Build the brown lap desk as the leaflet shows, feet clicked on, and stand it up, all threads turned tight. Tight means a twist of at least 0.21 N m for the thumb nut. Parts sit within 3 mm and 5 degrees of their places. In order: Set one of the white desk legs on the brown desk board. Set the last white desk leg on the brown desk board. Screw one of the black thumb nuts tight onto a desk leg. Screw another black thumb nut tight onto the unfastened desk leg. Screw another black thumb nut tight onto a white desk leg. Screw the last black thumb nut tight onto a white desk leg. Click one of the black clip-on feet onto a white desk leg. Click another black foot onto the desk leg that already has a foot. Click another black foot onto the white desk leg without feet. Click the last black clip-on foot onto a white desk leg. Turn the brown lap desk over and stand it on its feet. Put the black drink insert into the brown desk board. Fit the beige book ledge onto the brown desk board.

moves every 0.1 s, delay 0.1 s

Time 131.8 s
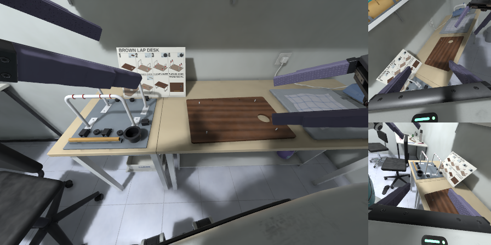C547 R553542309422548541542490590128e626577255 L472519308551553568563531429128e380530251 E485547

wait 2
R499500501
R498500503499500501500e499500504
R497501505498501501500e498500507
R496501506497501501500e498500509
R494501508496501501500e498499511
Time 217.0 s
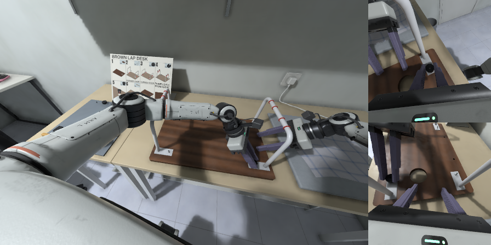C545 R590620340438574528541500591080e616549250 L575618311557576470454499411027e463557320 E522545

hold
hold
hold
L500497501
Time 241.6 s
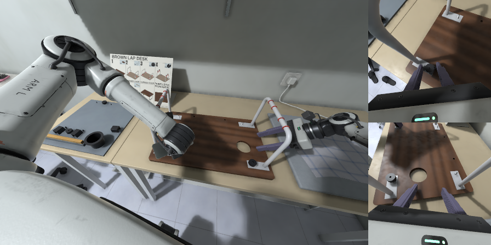C545 R590620340438574528541500591080e616549250 L484619327477587544589500546045e439524324 E522545

L501466491499496500500
L497458481499492500500
L492456472500487500500
L484458470500484501500e500475492
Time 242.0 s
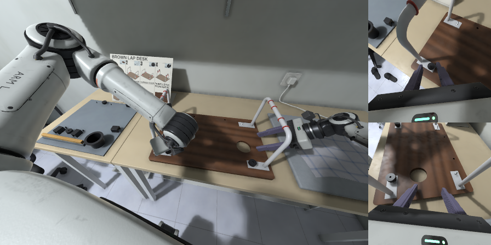C545 R590620340438574528541500591080e616550251 L483604321474587542584500554045e437516322 E522545

L474464474500482502500e492469489
L459474487501481502500e474473486
L447485501501481502500e454488486
L442496513500484502500e443506485
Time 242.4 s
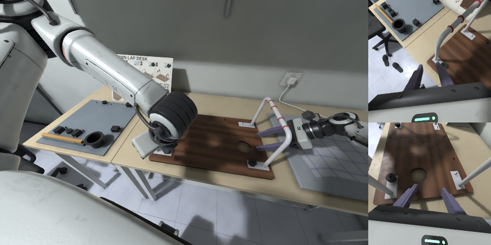C544 R590620340438574528541500591080e616549251 L472590312464586536570500571045e432506318 E522545

L442502521501486503500e440515483
L442506524501488503500e443521479
L442507526501489503500
L442507526502489503500
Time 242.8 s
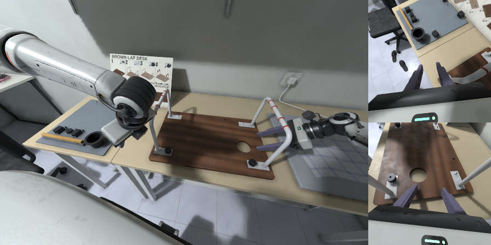C545 R590620340438574528541500591080e616549250 L446590320455585527553500585045e405511310 E522545

L442507525502490503500
L442507525501492503500
L442507525501494502500
L442507525501497500500
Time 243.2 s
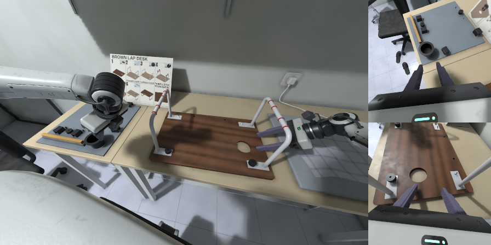C545 R590620340438574528541500591080e616550250 L421593330449584521540501592045e384525295 E522545

L441507524500499500500
L441506523500500500500
L441505523500500500500e486521469
L441505523500500500500e491513475
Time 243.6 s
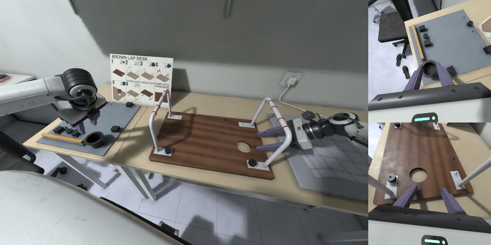C545 R590620340438574528541500591080e616550250 L393596341451585519537500593045e372541275 E522545

L440505522500500500500
L440505522500500499500
L442506522500500499500
L449511520500500500500
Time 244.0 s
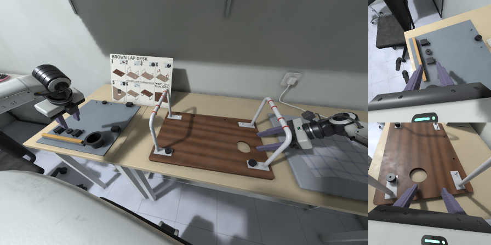C545 R590620340438574528541500591080e616549250 L367599351453586518536500593045e370543269 E522545

L459517516
L475523510500500501500
L489526504e501502502
L496517502
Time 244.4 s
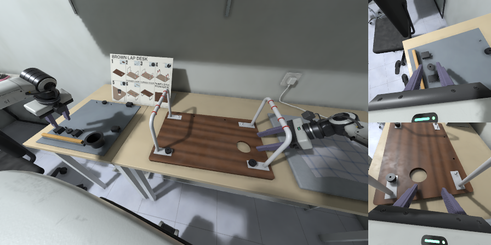C545 R590620340438574528541500591080e616550250 L353607356454587517535501594045e371543271 E522545

hold
hold
hold
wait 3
L499509501
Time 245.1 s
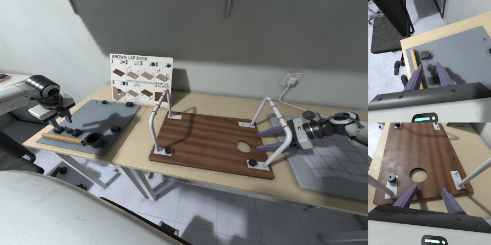C545 R590620340438574528541500591080e616549250 L352609356453586518536500593045e371543271 E522545

L497518502500501500500
L497519502
L498517501
L498515501e500493504
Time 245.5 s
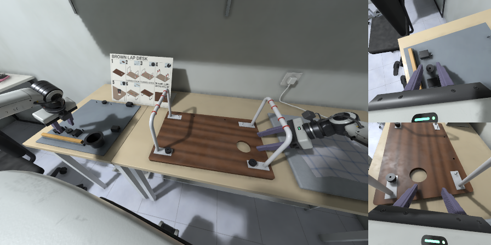C545 R590620340438574528541500591080e616549250 L351615356453586518536500593045e371542272 E522545

L498514501
L500509501
hold
hold
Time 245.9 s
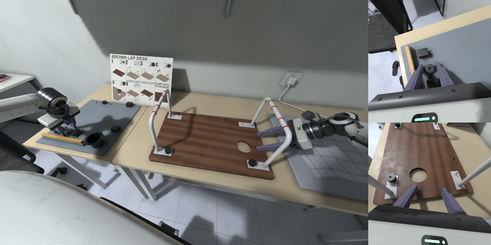C545 R590620340438574528541500591080e616549250 L350621357453586518536500593045e371540274 E522545

hold
hold
L500500501500500499494
hold
L500500500
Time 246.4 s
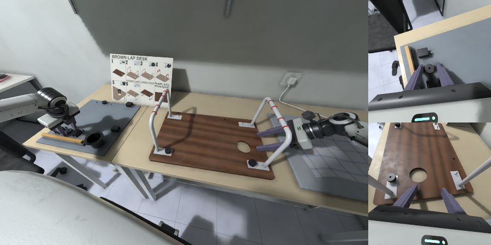C545 R590620340438574528541500591080e616549250 L350621357454587518536500593045e371541274 E522545

L500500500500500501494
hold
L501500500500500500494
hold
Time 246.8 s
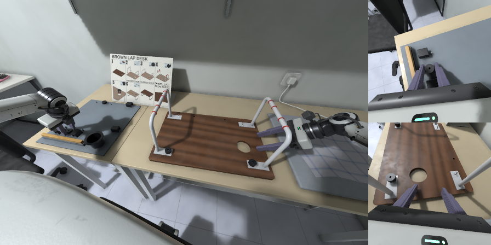C545 R590620340438574528541500591080e616549250 L350621357453587518536500593029e371541273 E522545

L500500501500500500494
L500501501
hold
L501498500
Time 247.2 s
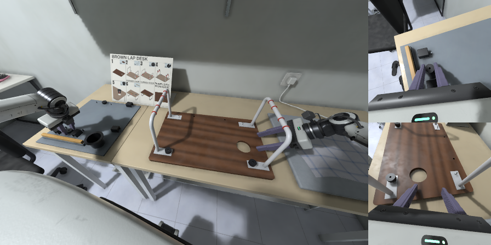C545 R590620340438574528541500591080e616549250 L350621357453587519536500593029e371541273 E522545

L502487500
L503476499
L503472499
L503475500
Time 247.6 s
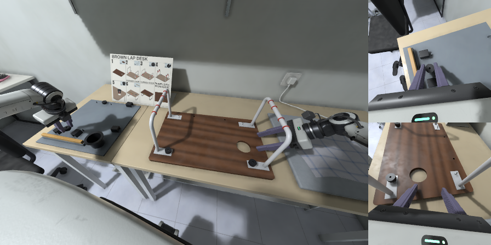C545 R590620340438574528541500591080e616549251 L351612356454587519537499593029e370541271 E522545

L502486500
L500496500
hold
hold
R505495497 L501487501
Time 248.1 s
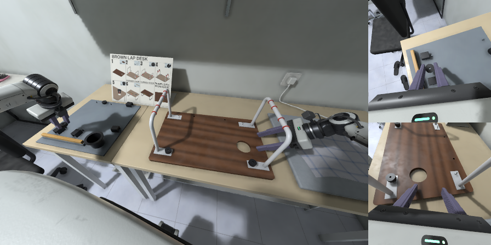C545 R590620340438574528541500591080e616549250 L352608356454587518536500593029e370541270 E522545

R510482495 L501474501
R512473495 L500470500
R509475496 L499475499
R506485498 L500487500
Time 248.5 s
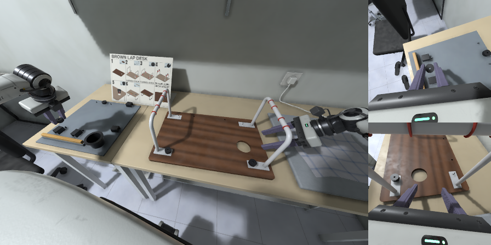C545 R593613338439574527541500591080e618546248 L352599356454587519537500593029e370541270 E522545

hold
L500500501
L500500500
B500500499
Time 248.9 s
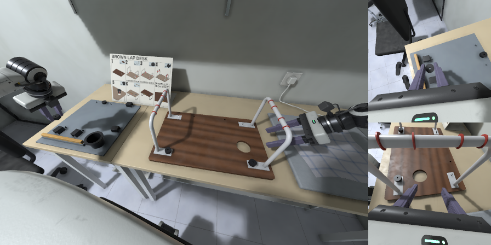C545 R595609337439574527541500591080e619544247 L352596356453587518536500593029e370541270 E522545

B500500490
B500500475
L501500501 B500500459
R502501499 B500500446
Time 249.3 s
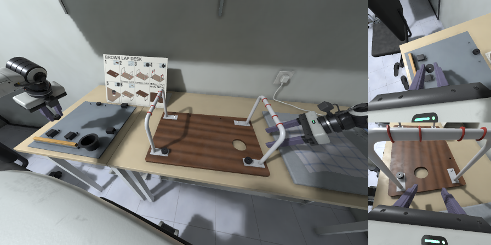C545 R595610337439574527541500591080e619544247 L352596356454587519537500593029e370541270 E522545

L501500501 B500500438
B500500436
L501500500 B500500439
B500500448
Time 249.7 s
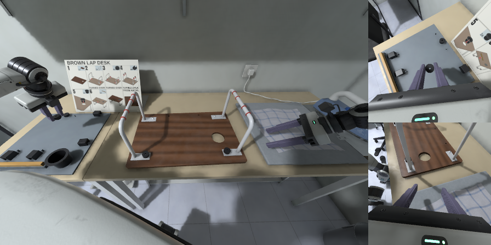C545 R595610337439574527541500591080e619544247 L352596356453587518536500593029e370541270 E522545

B500500462
L499500500 B500500479
R499499501 L498500499 B503500496
R498500501 B515500512
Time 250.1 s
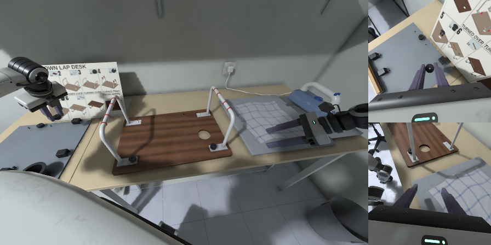C545 R595610337439574527541500591080e619544247 L352596356453586518536500593029e370541270 E522545

L499501500 B531501524
R500502502 L500502501 B543501532
R500501502 B548501535
L499500499 B544501533
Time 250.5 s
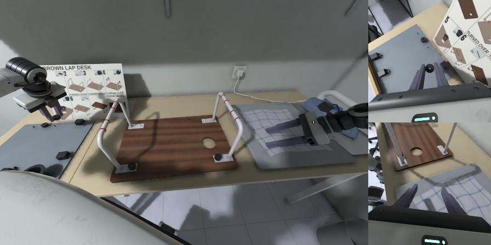C545 R594610337439574527541500591080e619544243 L352596356454587518537500593029e370541269 E522545

B534501526
B518501514
R501499498 L501499500
R501499498501500500500
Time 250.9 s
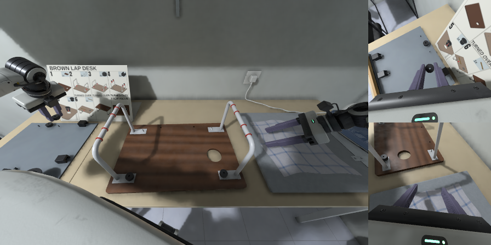C545 R595610337439574527541501591080e619544247 L352596356454587518536500593029e370541269 E522545

hold
hold
hold
hold
R484500497500498500500 L513496507500498500500
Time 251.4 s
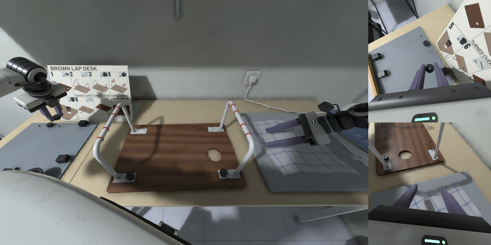C545 R595610337439574527541500591080e619544247 L352596356453587518536500593029e370541270 E522545

R467500495500495500500 L526491515500495500500
R456500493500494500500 L536488521500493500500
R449499492500493500500 L541487523500492500500
R446499491500492500500 L543487523500492500500
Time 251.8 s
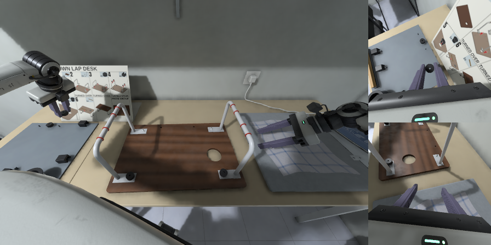C545 R579610335437574523534500594080e620543246 L364592363452587515529500596029e376535284 E522545

R447500492500492500500 L544488523500492500500
R454504494500494500500e493498510 L547492521500492500500
R462509497500496501500e492500511 L549495518500492500500
R473516500500497501500e492507510 L549500514500494500500e531489532
